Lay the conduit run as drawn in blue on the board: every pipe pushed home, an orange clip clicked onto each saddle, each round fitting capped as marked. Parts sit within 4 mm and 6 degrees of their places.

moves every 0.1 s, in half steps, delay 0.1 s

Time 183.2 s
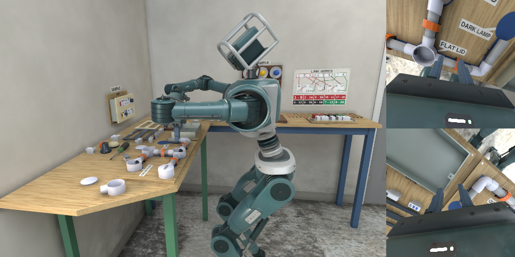C514 R480580579511599511571500429036e522522630 L477585521493600501506499600043e476532445

R536488551498426501500 L442502408498490505500
R537488553498426501500 L440502409498488505500
R534488552497426499500 L440502409498488505500
R534488552497426499500 L442502408500488504500
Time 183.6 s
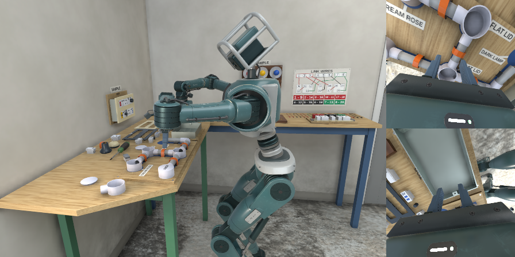C514 R488577590503599514597500477036e534523640 L464586502489599500498500600045e483533427

R536488551496426500500 L441502406500488504500
R537488549497426499500 L440500409499490507500
R535488550496424497500e576510532 L441500411499490507500
R535488550496424497500e578510527 L440502409498488505500
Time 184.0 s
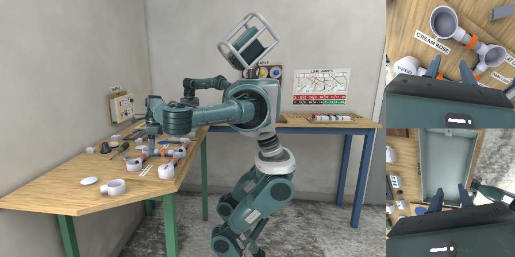C514 R495574601496599511595500532036e551526648 L451586482485599499490500599045e492534414

R538488550496426497500e577512520 L442502408498488505500
R538488550498426496500 L441502406498488505500
R538488550498424496500 L441502406498488505500
R537488549498424496500 L440502409498488505500
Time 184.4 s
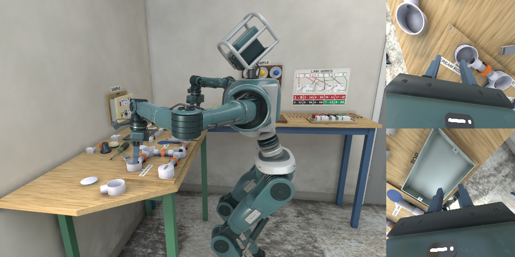C514 R504571612492600506564500577036e568529652 L438586462482598496481500598045e498535407

R537488549498426496500 L441500411499488507500
R539488548498426496500 L443500410499490507500e514496489
R536488547500428496500 L445500411498490505500
R534490543500434496500 L447500419498490505500
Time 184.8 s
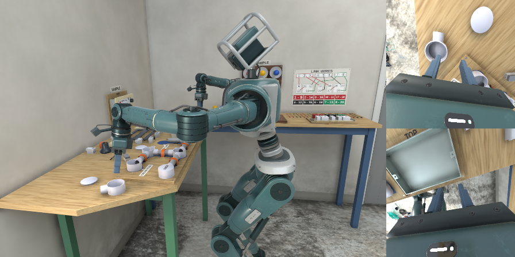C514 R512569622492600501515500599036e582533653 L425586442478597494473500596045e501535405

R525492532501452497500 L460502441497492504500
R517496521501470497500 L475502463497494504500
R507498510500484500500 L489500483
hold
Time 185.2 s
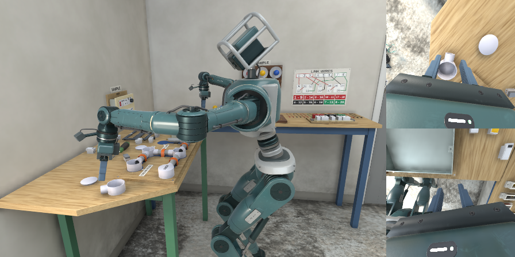C514 R516568627494600499489500599036e587535652 L419587433477597492468501595045e500535405

R500500500500500500500
hold
hold
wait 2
L498516501
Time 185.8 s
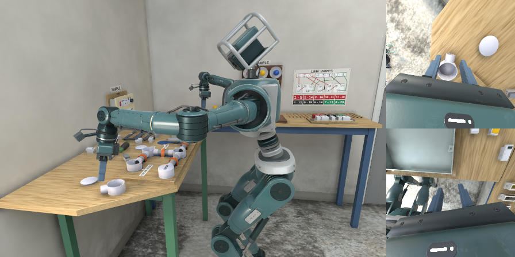C514 R516568627494600499489500599036e587535652 L419587433476597491468501595045e501535405

L498532501
L499552503
L499560503
L498552501
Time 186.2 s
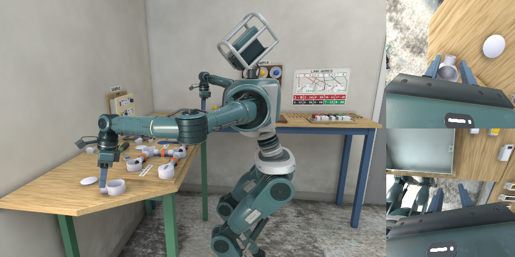C514 R516568627494600499489500599036e587535652 L419596434477597491468501595045e500538405

L500534500
L500516500
hold
L500500500
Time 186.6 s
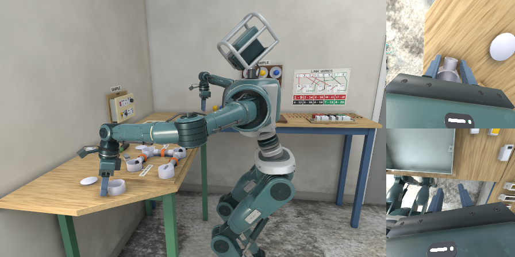C514 R516568627494600499489500599036e587535652 L419601434477597492468501595045e500540406

L500500500502500499460
L500500500502500499460
L500500500500500500460
hold
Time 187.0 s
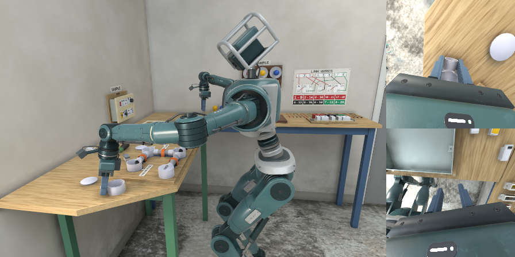C514 R516568627494600499489500599036e587535652 L419601434477597492468500595029e500540406

hold
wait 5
R497500484500502500464 L500482500
R492500466500504500500 L501462502
R485500438501506497500 L504436513500492500500
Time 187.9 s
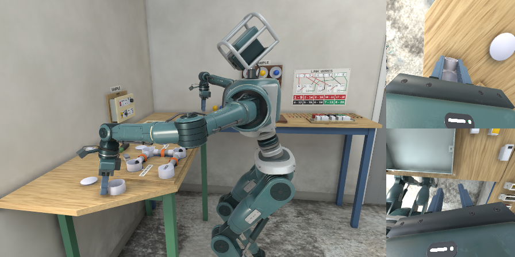C514 R515568625494600499490500600030e585534653 L419599434477597492468500595029e500539405

R479500417501510497500 L510422531499480498500
R476500405501510497500e421470498 L520432559499464498500e479470517
R477500402499510498500 L527458583500448500500
R475500399499512498500 L532480598500440500500
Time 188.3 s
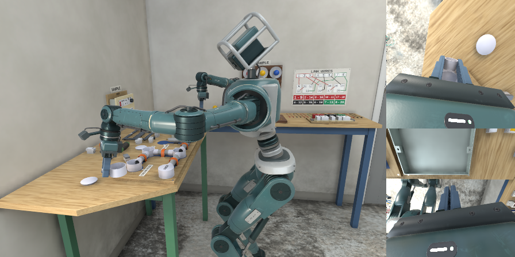C514 R511568607495600501497499600000e568528652 L422584443479597487450501587029e496533409

R475502399499512498500 L533494600501440497500
R475500399499512498500e401464470 L533500604501438497500
R476500400497512499500 L535500603500438500500
R476500400497512499500 L535500603500438500500
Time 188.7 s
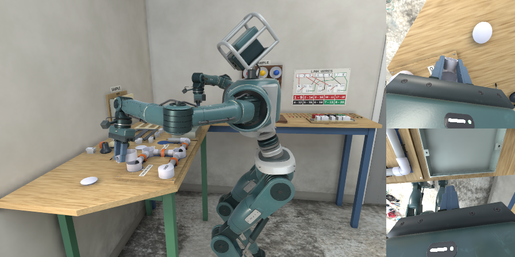C514 R506568585497600501506499600000e546521646 L429583465487597479417501556029e486532421

R475502399499512498500 L535500603500438500500
R475506399499510498500e408474434 L535502603502436499500
R478516404497510499500e420478432 L535502603501436502500e472484578
R479538417497510499500 L536500605501438502500e473478582
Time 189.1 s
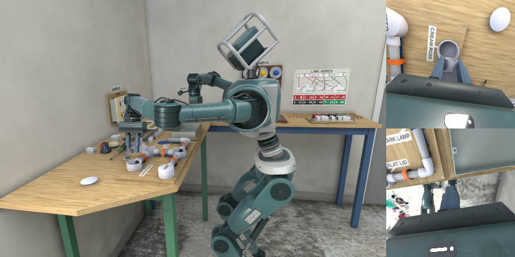C514 R501569563499600501514500599000e526516632 L437583487498597476401501513029e478532438

R484562435497508499500 L534498606501438502500e480472583
R489584463 L534500606502438499500e485482583
R497594488 L534498606500438500500
R500584500 L536498605500438500500
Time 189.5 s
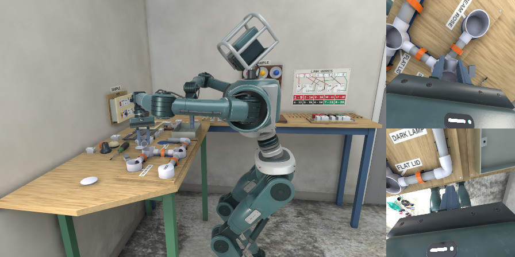C514 R498583552500600500518500598000e517522624 L445583509508597478405500467029e475528456

R500570500500500500500 L536500605501438502500
R498552501 L534500606501438502500
R499536503 L533500609501438502500
R501518502 L532502607500438500500
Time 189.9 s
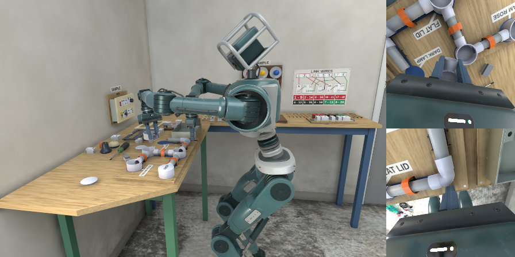C514 R498597552500600500518500598000e515529624 L453583532517597483430500429029e475529475

L534504606500438500500
L532508607501440502500
L530518599501444502500
L519540562501464502500
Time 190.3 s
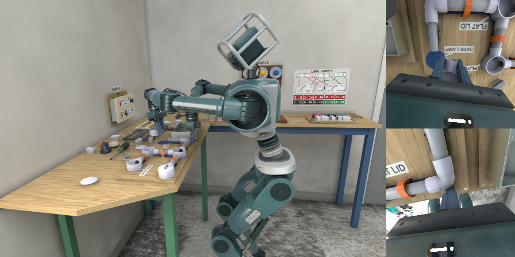C514 R498599552500600500518500598000e515529624 L460584555522597492468500405029e480532492

L507560523500484500500
L500556504
L498542501
L499522498
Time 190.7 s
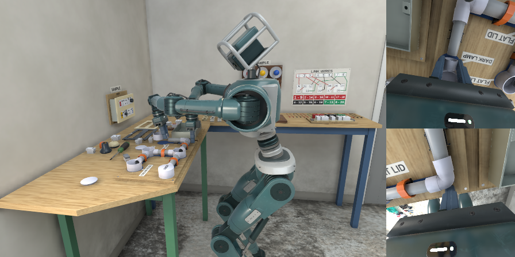C514 R498599552500600500518500598000e515529624 L462595561523597495480500402029e481538495

L499506498
hold
hold
hold
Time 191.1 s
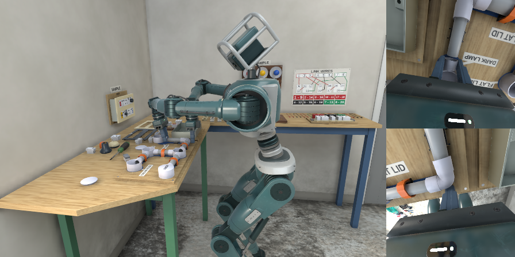C514 R498599552500600500518500598000e515529624 L462597561522597495480500402029e480538495

L500500500
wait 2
R497500499 L502506499
R496500500 L504510498
R494500501 L505508497
R494500501 L508504498
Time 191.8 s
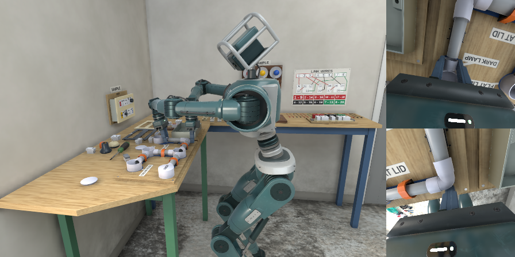C514 R497599552500600500518500598000e515529624 L463598561523597495480500402029e480539494

L513500498
R498500501 L514500497
R494500501 L518500496
R486500503 L522500496
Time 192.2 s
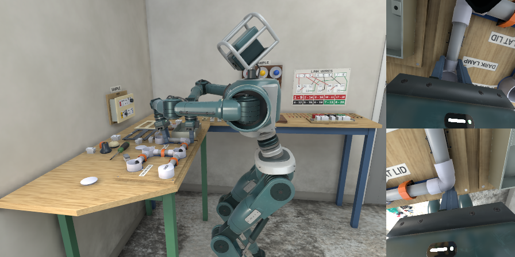C514 R497599552501600499518500598000e515529624 L465598560522597495480500402029e479538492

L519500497
R487500504499502503500 L515502499
hold
hold
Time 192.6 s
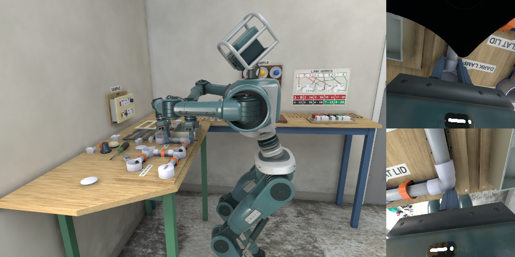C514 R497599552502600499518501598000e515530624 L466598560521598496481500402029e479538490

L520502499498502496500
R484500503 L528502498
R482500504 L530502497
R478500506 L528502498
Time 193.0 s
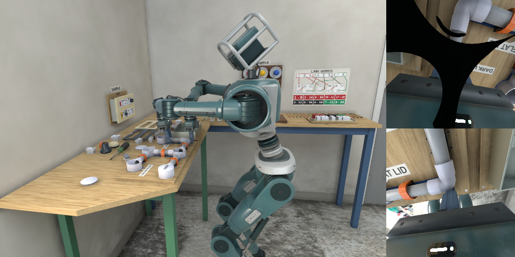C514 R497599552502600499518501598000e515530624 L468598559520598495481499402029e478538489

R476500505 L528502498
R472500507 L530504498
hold
R470500506
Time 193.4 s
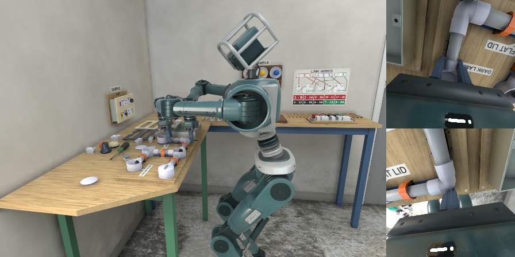C514 R497599552504600499517501599000e515530624 L468597559519598496482500402029e478537488

L530508498
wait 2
R480500505 L521508501
R488500503 L512508501
R495500503 L505506502
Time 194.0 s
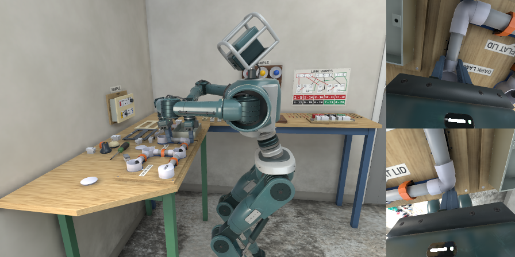C514 R497599552503600499517501598000e515530624 L468598559520598496481500402029e478538489

R498500501 L504502503
R500500500
R500500500 L503500501500502500513
R502500499 L500500500500500500500
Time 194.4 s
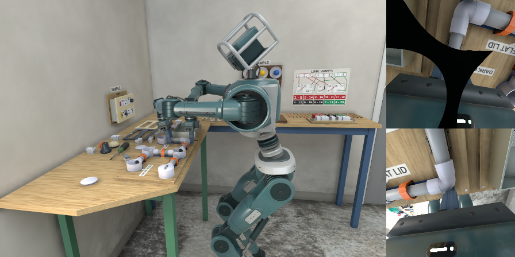C514 R497599552501600499518501598000e515530624 L469598560522597495480500402029e479538490

R502500499
hold
hold
hold
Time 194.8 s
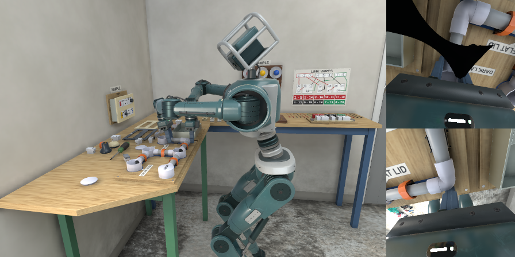C514 R497599552500600499519501598000e515530624 L469598560522597495480500402039e479538490

hold
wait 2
R500486500 L500486500
R500468500 L500468500
R500446500 L501452497500502500500
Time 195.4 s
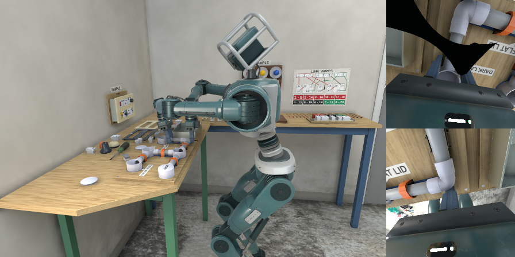C514 R497597552500600499518501598000e516528624 L468596560522597495480499402042e478537490

R500434500e508462503 L501446488500510500500
R500444500e508466503 L502450459501534502500
R500462500e505474497 L505458428502558504500
R499482498e502490499 L504470409502572504500
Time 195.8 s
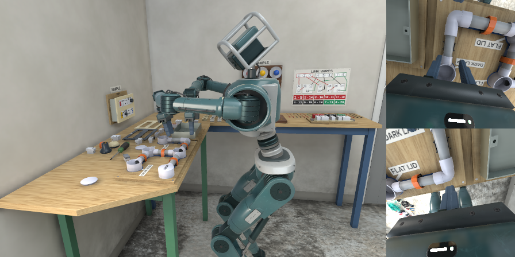C514 R497585552500600499518501598000e517521624 L469586554520598492463500407042e476530482

L505478406501576502500
L504486409503576501500
L504488407503576501500
L504488407503576501500
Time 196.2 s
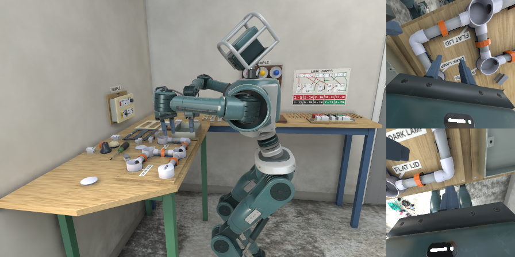C514 R497583552500600499519501598000e517521624 L470581534511598485419500441042e474528464

L503488411503576501500
L505488411503576501500
L504488409502576499500
L505488411504574498500
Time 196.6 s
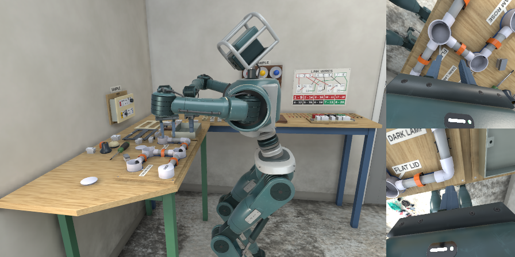C514 R497583552500600499519501598000e517521624 L470578514500599484400499493042e477527444

L505488411504576498500
L504488413504576498500
L506488412501576497500e548500407
L506488412501576497500e557502408
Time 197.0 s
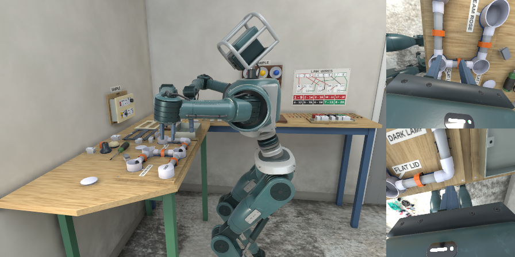C514 R497583552500600499519501598000e517521624 L471576495493599489412499548042e486528423

L506488412503576496500e565510410
L508488412502576495500e573510413
L508488412500576496500
L509488413500578496500
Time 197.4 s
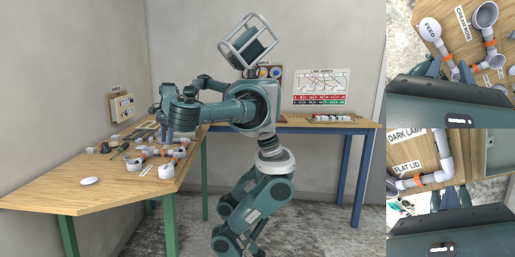C514 R497583552500600499519501598000e517521624 L473573476491599495451500587042e501530405

L509488413500578496500
L507488414500576496500
L509488413498576496500
L509488413499574498500
